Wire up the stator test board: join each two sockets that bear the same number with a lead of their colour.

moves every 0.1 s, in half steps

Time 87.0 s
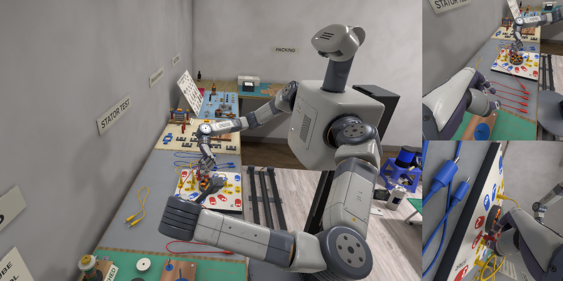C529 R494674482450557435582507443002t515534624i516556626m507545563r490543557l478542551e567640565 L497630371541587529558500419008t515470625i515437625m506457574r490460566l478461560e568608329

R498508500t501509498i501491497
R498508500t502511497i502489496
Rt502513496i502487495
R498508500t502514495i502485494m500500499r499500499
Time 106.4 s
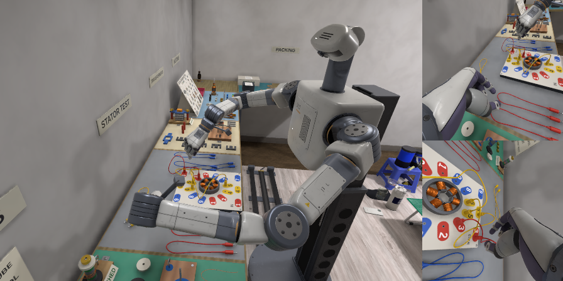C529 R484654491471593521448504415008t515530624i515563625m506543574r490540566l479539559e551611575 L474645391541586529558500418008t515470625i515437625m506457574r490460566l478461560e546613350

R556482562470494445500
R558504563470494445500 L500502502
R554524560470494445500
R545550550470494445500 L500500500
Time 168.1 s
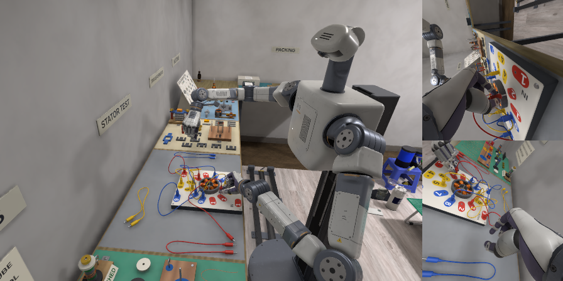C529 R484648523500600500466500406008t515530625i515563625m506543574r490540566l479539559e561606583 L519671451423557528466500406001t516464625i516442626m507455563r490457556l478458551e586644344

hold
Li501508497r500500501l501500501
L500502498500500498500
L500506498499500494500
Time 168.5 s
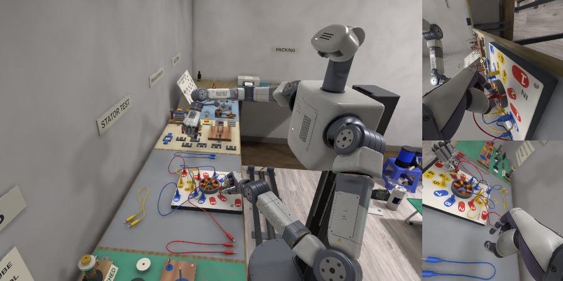C529 R484648523500600500466500406008t515530625i515563625m506543574r490540566l479539559e561606583 L519671451423558528466501406001t516464625i516442625m507455563r490457557l479458552e586644344

L502510498498500492500
L502512498
L500512498
L498510500
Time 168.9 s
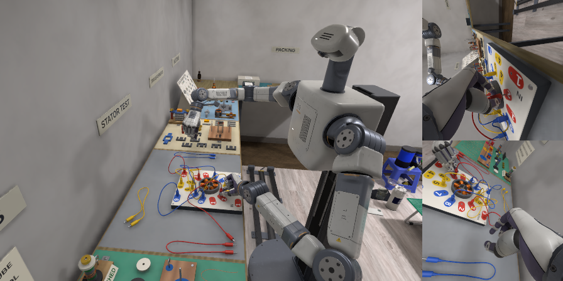C529 R484648523500600500466500406008t515530625i515563625m506543574r490540566l479539559e561606583 L519673450425560527466501406001t517464625i516442625m507455563r490457557l479458552e586644344

L500506500
L500504500
L500506498
L498508500
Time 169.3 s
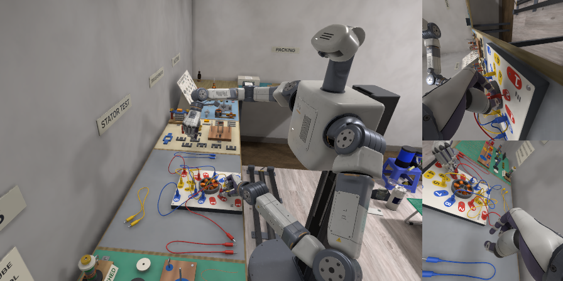C529 R484648523500600500466500406008t515530625i515563625m506543574r490540566l479539559e561606583 L519674450425560528466501406000t516464625i516442625m507455563r490457557l479458552e586644344

R500500500 L498508500t502489497i502509497
L500508500t502488496i502511496r500500499
L500510498t502486495i502513495l500500499
Lt503485495i502515495
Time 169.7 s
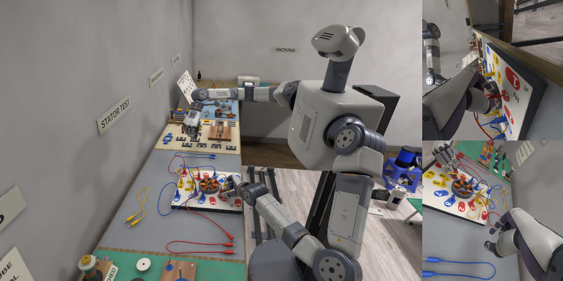C529 R484648523500600500466500406008t515530625i515563625m506543574r490540566l479539559e561606583 L519675450425560528466501406000t516463624i516442625m507455563r490457556l478458551e586644344

L498508498500500498500t501492498i501508498
Lt500499500i500501500r500500501l500500501
Lt500502500i500498500
Lt500504500i500497500
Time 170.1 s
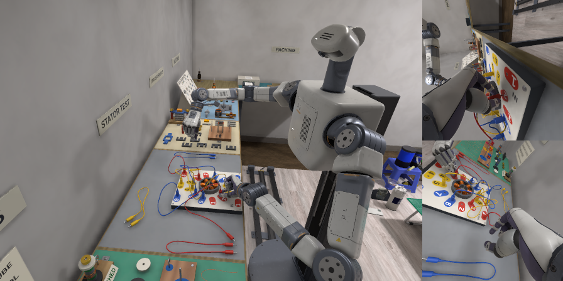C529 R484648523500600500466500406008t515530625i515563625m506543574r490540566l479539559e561606583 L519675450425560528466501406002t515465625i516440626m507455563r490457557l478458552e586644344

hold
hold
L500500500
Lt500501500m500501504r500502502l501502502
L498496502497500496500r500502504l500501502
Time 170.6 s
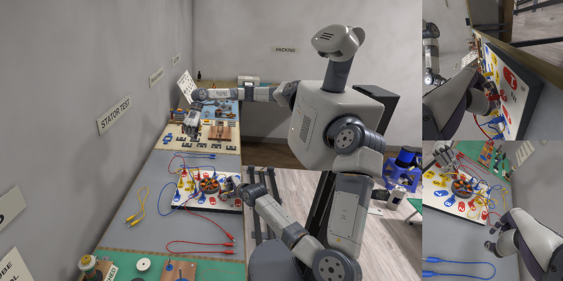C529 R484648523500600500466500406008t515530625i515563625m506543574r490540566l479539559e561606583 L519676450425561527466501406006t515468625i516439626m507456565r490458558l478459553e586644344

L493486506494500489500m500501508r500500504l501502505
L489480508493500485500r500500504
Lr500500503l500500503
Lm499500502l500500502
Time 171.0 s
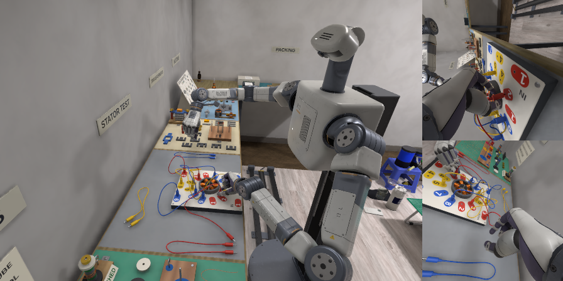C529 R484648523500600500466500406008t515530625i515563625m506543574r490540566l479539559e562606583 L518673451430567525466500406006t515468625i516438626m507457571r490459563l479460557e581643346

Lm499500502r500500502l500500502
Lm500500502l501501502
Lt500494500i501506500m500500502r500501502
hold
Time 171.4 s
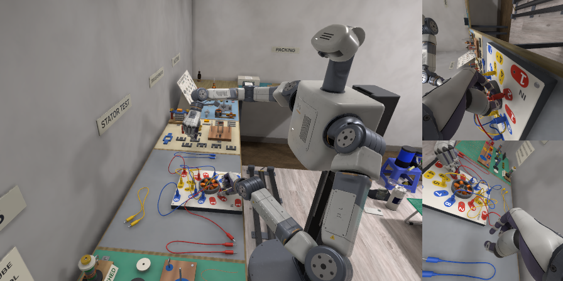C529 R484648523500600500466500406008t515530625i515563625m506543574r490540566l479539559e561606583 L518673451430567525466500406003t515467625i516441626m506457574r490459565l479461559e581643346

L498500500t500493500i501506500
Lt501493497i501508497
Lt502478491i503523490m500500498r500500498l500500498
Lt504465482i506535480m500500497r500500497
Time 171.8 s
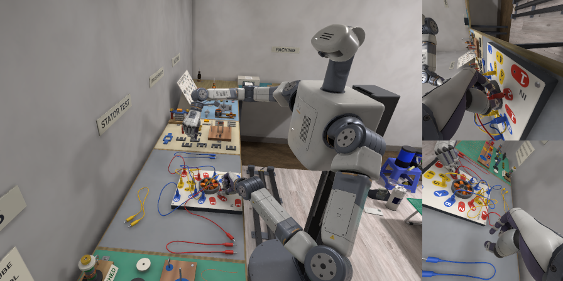C529 R484648523500600500466500406008t515530625i515563625m506543574r490540566l479539559e561606583 L518673451430567525466500406000t516464624i521443626m506457573r490460565l479461559e581643346

L500500498t505461479i506538476m500500497l501500497
L499508494498500498500i502539475m500500497r500500497
L498514492498500498500i506538476m500500497r500500497l501500497
L498522492t507462479m500500497
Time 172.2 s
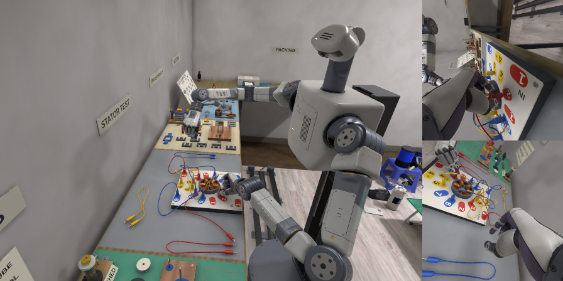C529 R485648523500600500466500406008t515530625i515563625m506543574r490540566l479539559e561606583 L518674451430567525466500406000t513463624i516442626m506457569r490460561l480461555e581643346

L498530492495498497500i508538477m500500497r500500497l500500498
L498530492m500500497l500500498
L496526493
L497514495498500498500t509464481m500500497r500499498l500499498
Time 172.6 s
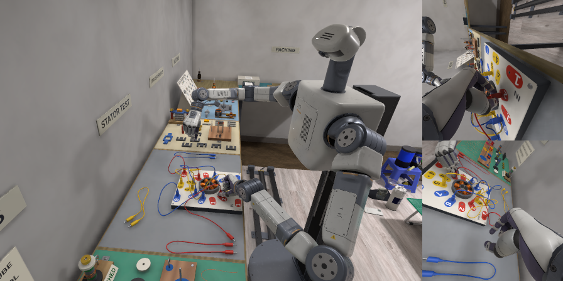C529 R485648523500600500466500406008t515530625i515563625m506543574r490540566l479539559e562606583 L518676451430567524467500406000t512462623i516441626m506456566r491460559l479461553e581643346

L498504498500500500500
L498498500t508464480m500499497
L500494502500500502500t507463480r499499499l500499499
L500500500500500500500
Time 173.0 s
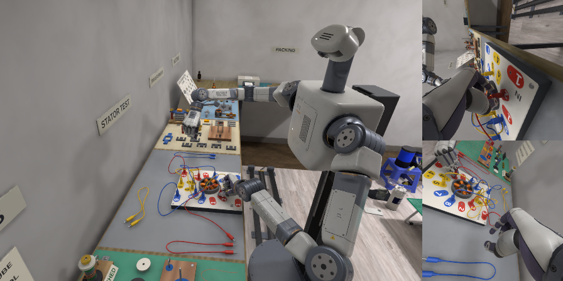C529 R484648523500600500466500406008t515530625i515563625m506543574r490540566l479539559e561606583 L518675451430567525467500406000t514462624i516442626m506455563r490459557l479459552e581643346

L497508496498500500500t505469485i507533483
L500504498t501487496i502513496r501500500
L502496500500500500500t500501500i500499500l500501501
L502494502t501503500i500497500
